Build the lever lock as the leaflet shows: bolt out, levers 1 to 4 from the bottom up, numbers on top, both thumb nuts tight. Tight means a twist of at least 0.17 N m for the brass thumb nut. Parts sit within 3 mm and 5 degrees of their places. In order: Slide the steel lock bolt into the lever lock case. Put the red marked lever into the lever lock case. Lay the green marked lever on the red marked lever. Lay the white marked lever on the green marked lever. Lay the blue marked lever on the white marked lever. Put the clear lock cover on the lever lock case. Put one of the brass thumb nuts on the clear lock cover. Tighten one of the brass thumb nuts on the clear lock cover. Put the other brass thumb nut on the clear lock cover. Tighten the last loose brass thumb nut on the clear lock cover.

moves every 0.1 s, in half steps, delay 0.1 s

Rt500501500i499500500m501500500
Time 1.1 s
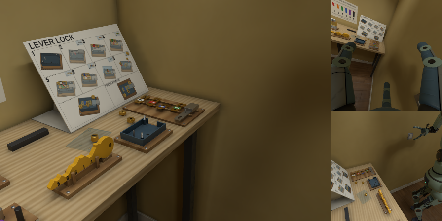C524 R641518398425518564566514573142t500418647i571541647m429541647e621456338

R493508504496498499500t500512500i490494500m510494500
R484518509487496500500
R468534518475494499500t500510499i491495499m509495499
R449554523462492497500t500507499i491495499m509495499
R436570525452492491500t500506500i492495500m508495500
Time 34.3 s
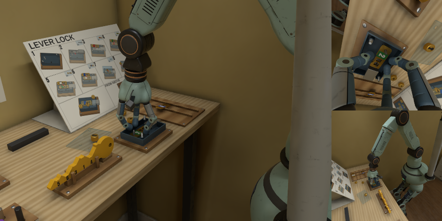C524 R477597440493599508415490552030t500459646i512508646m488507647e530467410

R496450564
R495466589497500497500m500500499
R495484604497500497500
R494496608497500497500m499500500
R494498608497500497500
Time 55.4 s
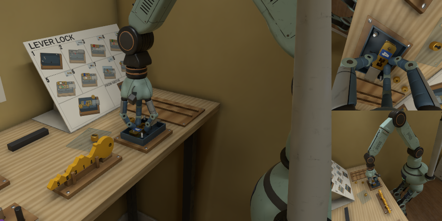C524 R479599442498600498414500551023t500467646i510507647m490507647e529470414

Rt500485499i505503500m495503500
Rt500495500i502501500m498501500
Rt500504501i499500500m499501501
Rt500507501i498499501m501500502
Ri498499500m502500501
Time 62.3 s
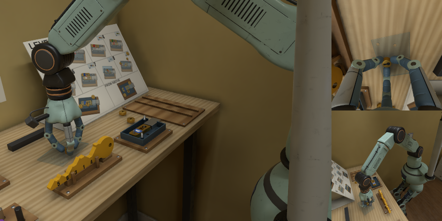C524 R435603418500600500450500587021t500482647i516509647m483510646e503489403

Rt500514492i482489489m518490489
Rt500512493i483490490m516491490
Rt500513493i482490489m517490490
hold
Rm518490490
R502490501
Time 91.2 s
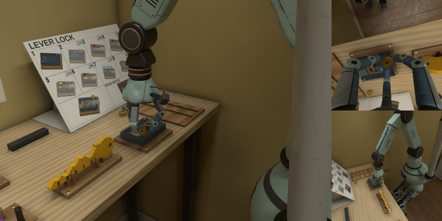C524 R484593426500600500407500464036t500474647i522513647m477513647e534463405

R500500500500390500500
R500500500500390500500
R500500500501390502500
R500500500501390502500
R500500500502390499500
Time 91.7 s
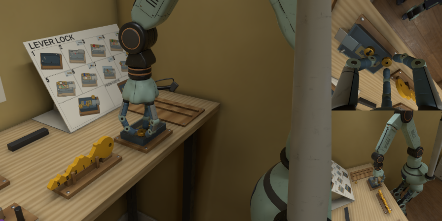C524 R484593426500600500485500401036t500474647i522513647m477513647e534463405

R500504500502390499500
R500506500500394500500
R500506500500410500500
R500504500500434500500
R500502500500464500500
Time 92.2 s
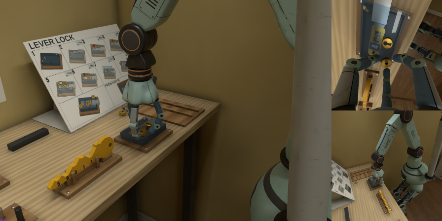C524 R484594426500600500574500432036t500474647i522513647m477513647e533463405

hold
hold
R500500500500504500500t500506500i495497500m506497500
R500500500500512500500t500513500i490494500m511494500
R500500500500532500500t500510500i492495500m508495500
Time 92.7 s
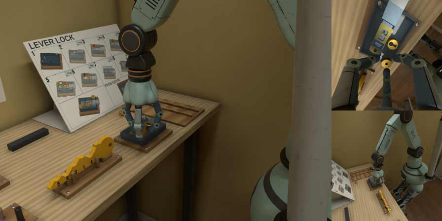C524 R484595426500600500583500444034t500475647i522512647m478513647e533463406

R500500500500554500500t500505498i493496497m507496497
R502500499500580500500t500510494i487493492m514491491
R502500499500600500500t500511493i485493491m515490490
R500500500500606500500t500513493i485493491m516489490
R500500500500608500500t500514493i483492490m517488489
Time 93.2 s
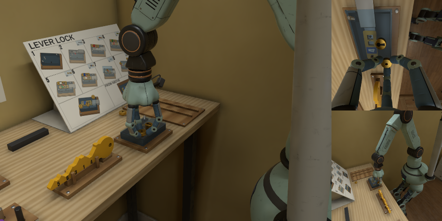C524 R484595426500600500537500407019t500482646i515508646m485510647e533463405

R500498500500610500500t500516492i481491488m519487487
R500498500498610501500i480490487m520486486
R501498502498610501500i480490488
R501498502500608500500
R500498500500608500500
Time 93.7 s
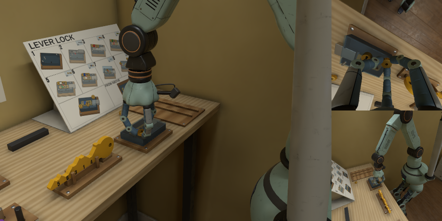C524 R484595426500600500438500421019t500483646i515508645m485510646e533463406

R502498499498608501500
R502498501498610501500
R502498501499608498500
R500498500499610498500
R502498499500608500500
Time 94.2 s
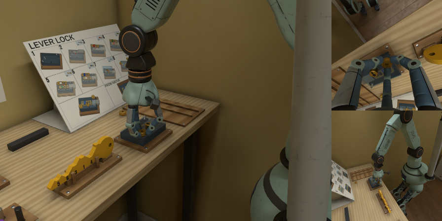C524 R484595426500600500401500513019t500483646i516508646m486510646e533463406

R502498499500608500500m519485487
R502498499498610501500
R502498499498610501500
R502498499500610500500
R502498499500608500500i479491487m518485487
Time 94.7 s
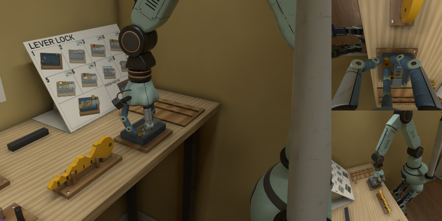C524 R484595426500600500461500592019t500483646i516508646m486510646e533463406

R502498499500608500500
R502498499500608500500
R502498499500610500500
R502498499500610500500
R502498499500610500500
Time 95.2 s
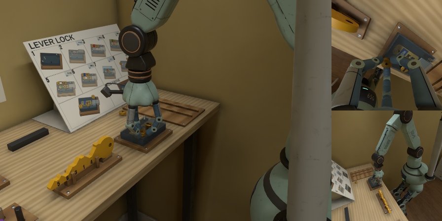C524 R484595426500600500559500581019t500482646i515508646m485509646e533463406

R502498499498610501500
R500498500498606501500
R500498500500588500500
R500498500500564500500
R500498500500536500500t500514493i483493491m516487490
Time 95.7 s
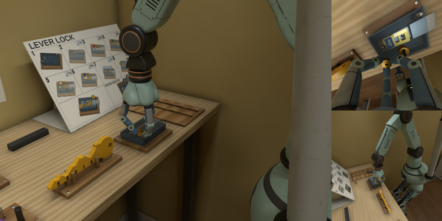C524 R484595426500600500600500496019t500482646i515508645m485508646e533463406

Rt500511494i487495493m512489492
Ri487494493
R500498500500500500500m513489492
hold
hold
hold
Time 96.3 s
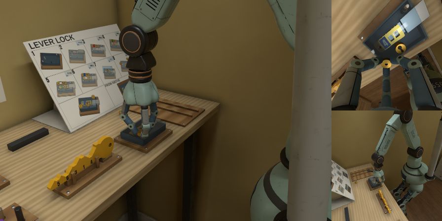C524 R484595426500600500598500480020t500481646i515509646m484509646e533463406

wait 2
Rt500506497i493497497m507495496
Rt500499500i499500500m501500500
Rt500498500i502501500m498501500
Rt500496500i503502500m496501500
R499498498t500495500i505503500m494503500
Ri505503500
Rt500497501i504502501m497503500
hold
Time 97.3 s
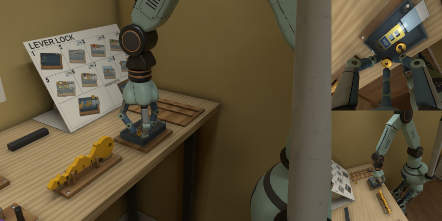C524 R484595426500600500598500480033t500475646i521512646m478512647e533463405

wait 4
R501502502
hold
hold
hold
R500494500500476500500
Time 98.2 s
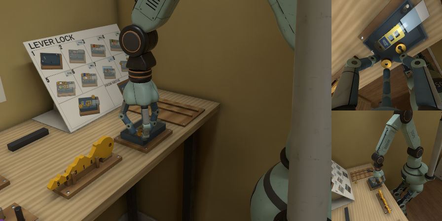C524 R484595426500600500598500480035t500474647i522512647m477513647e533463406

R500492500500448500500
R500494500500420500500
R500498500502402499500
R500500500502396499500
R501500498500394500500
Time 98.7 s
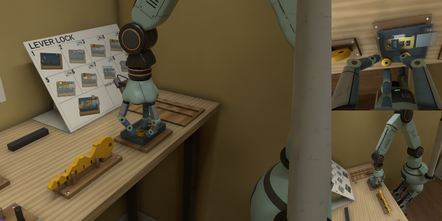C524 R484594426500600500589500545035t500474647i522512647m477513647e534463405

R500500500500394500500
R500500500500392500500
R500500500500392500500
R500500500500394500500
R500500500500394500500
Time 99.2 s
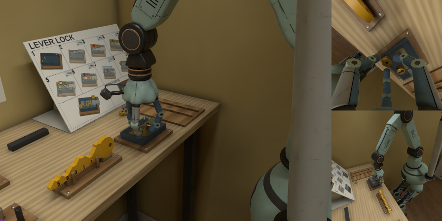C524 R484594426500600500509500600035t500474647i522512647m477513647e534463405

R500500500500392500500
R500500500500392500500
R500500500500392500500
R500500500500392500500
R500500500502392501500
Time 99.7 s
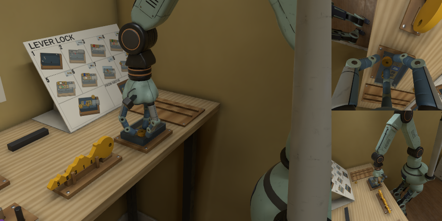C524 R484594426500600500420500560035t500474647i522512647m477513647e534463405

R500500500502394501500
R500500500500394500500
R500500500499394498500
R500500500500392500500
R500500500500394500500
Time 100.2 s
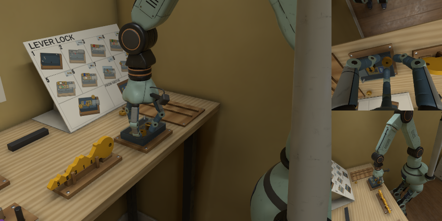C524 R484594426500600500407500464035t500474647i522512647m477513647e534463405

R500500500502394499500
R500502500502392499500
R500504500500396500500
R500506500500414500500
R500504500500436500500
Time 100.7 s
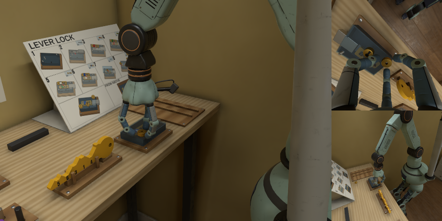C524 R484594426500600500479500402035t500474647i522512647m477513647e533463405

R500502500500464500500
hold
hold
R500500500500504500500t500507500i495497500m505497500
R500500500500512500500t500513500i489494500m510494500
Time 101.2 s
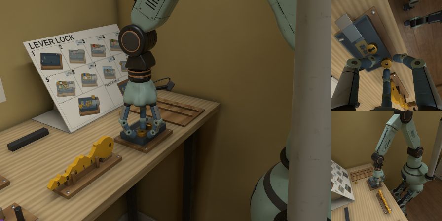C524 R484595426500600500501500400035t500475647i522512647m477513647e533463406

R500500500500534500500m510494500
R500500500500556500500t500503498i495498498m504498498
R500500500500584500500t500510493i486492491m513492492
R500502500500606500500t500518489i477488484m521487485
R500500500500612500500t500519489i475487482m523485483
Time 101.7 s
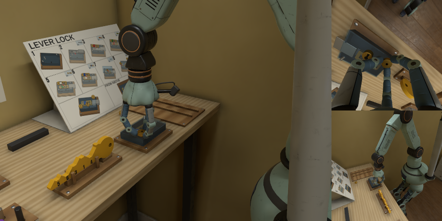C524 R484595426500600500450500413020t500483646i516508646m484510646e533463406

R500498500500616500500t500520489i474487482m524484483
R500498500500616500500i474487482
R500498500498616501500t500520489m523483483
R500498500498614501500
R501498502500614500500i473487482
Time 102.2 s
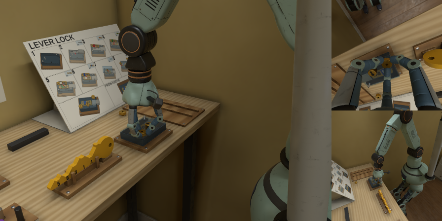C524 R484595426500600500400500504018t500484645i516507646m485510645e533464406

R501498502500608500500
R500498500500598500500i471490481m521481483
R500498500500584500500
R500498500500568500500i469493481m518479484
R500498500500556500500
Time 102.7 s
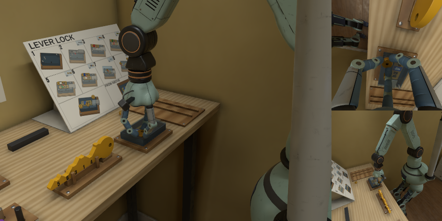C524 R484595426500600500441500581018t500483646i517504646m488512645e533464406

R500498500500546500500
R500498500500538500500
R501498502500534500500i471491481m520480484
R501498502500532500500
R502498501500532500500
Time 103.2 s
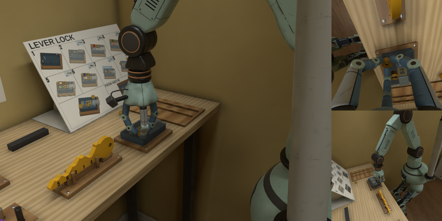C524 R484595426500600500477500597018t500483646i516506646m486510645e533464406

R502498501500532500500t501520488i470492481m519479483
R501498502500530500500
R500498500500522500500
R502498499500516500500
R502498501500512500500i470493481m519478483
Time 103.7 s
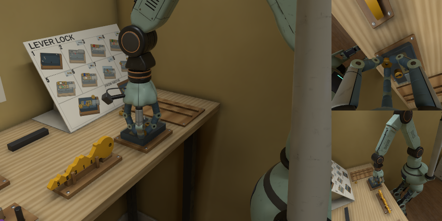C524 R484595426500600500502500600018t500483645i516506646m486510645e533464406

R502498501500510500500
R502498499500512500500
R502498499500512500500t501521489i469494481m518477484
R501498502500512500500
R501498502500512500500
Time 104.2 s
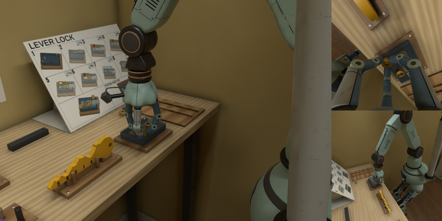C524 R484595426500600500512500599018t500483645i516506646m486510645e533464406

R502498499500512500500
R502498499500512500500
R502498499500512500500
R500500500500500500500t501521488m518477483
hold
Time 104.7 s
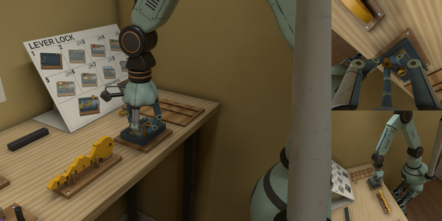C524 R484595426500600500520500598018t500483646i516506646m486509645e533464406

hold
Rt501521488i469495480m518477483
Rt501521488
Rt501518491i472495484m516480486
Rt500508497i488497495m508492496
R502498499t500499500i501500500m500501500
Rt500497500i502501500m498501500
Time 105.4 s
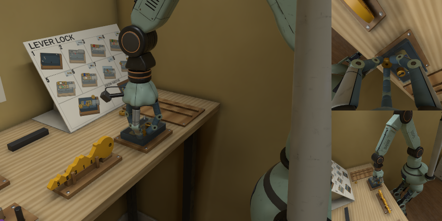C524 R484595426500600500518500598019t500483646i516507646m485509645e533464406

Rt500496500i503503500m496501500
R500500500500500500500t500493500i505505500m493502500
Ri505506500
Ri503504501m496502501
hold
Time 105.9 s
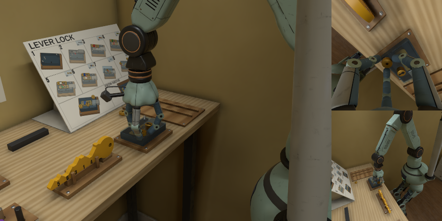C524 R484595426500600500518500598033t500475646i522511646m479512646e533463406

hold
R500498500
hold
R500496500
R499484504
R496468507500498500500
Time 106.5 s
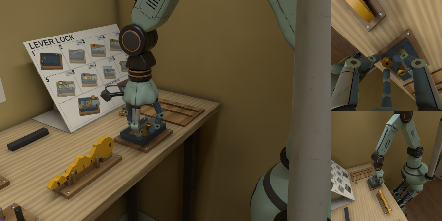C524 R484594426500600500518500598037t500474646i523513647m477513647e533463406

R491462519500478500500
R486462531500452500500
R485472540500434500500
R481484543500424500500
R481492543502422499500
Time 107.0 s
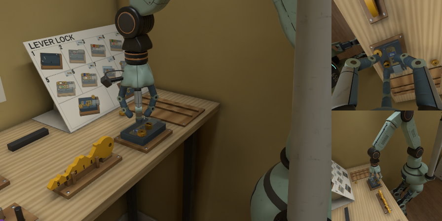C524 R481585434500600499479501598037t500474646i523513647m477513647e537462406

R483496541502420501500
R484500538501422502500
R485500536500422500500
R485500534502422499500
R487500533502420499500
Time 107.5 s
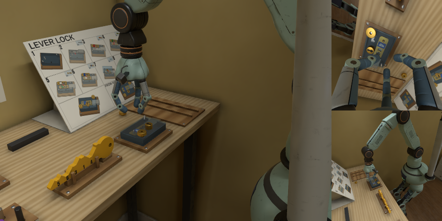C524 R477585444500600499418501558037t500474646i523513647m477513647e533465410

R487500533501420502500
R486500531501422502500
R487500533502422499500
R487502533502422499500
R484500532500420500500
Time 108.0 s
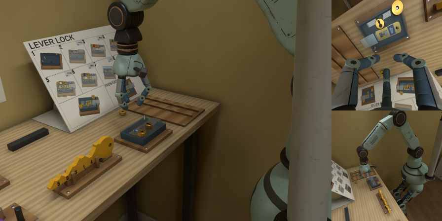C524 R473585454500600500401500486037t500474646i523513647m477513647e530469415

R486500531501422502500
R487500533501422502500
R487500533502422499500
R485502536502420499500
R484502536501422502500
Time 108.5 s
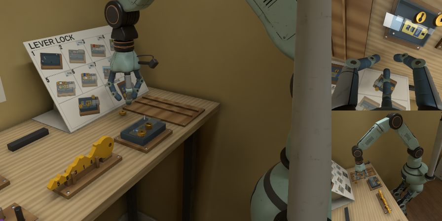C524 R469585463500600500437500422037t500474646i523513647m477513647e527473419

R484504538501422502500
R484508538502422501500
R483518541502422501500
R483528541502424499500
R487538533500440500500
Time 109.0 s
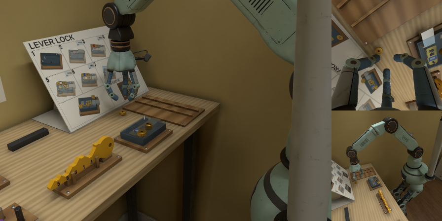C524 R465588474500600500506500400037t500474646i523513647m477513647e523480425

R490544524501460502500
R494538514502478501500
R498524507
R499510502
hold
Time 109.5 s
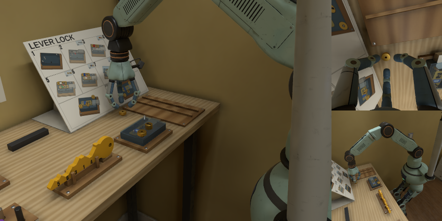C524 R463597478500600500532500405037t500474646i523513647m477513647e519488430

R500500500
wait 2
R499510498
R498522499
R496532501
R496534501498498501500
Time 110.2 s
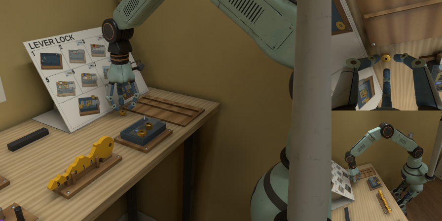C524 R463599478500600500532500405037t500474646i523513647m477513647e519490431

R500528500
R502518499500500500500
R500508500
hold
hold
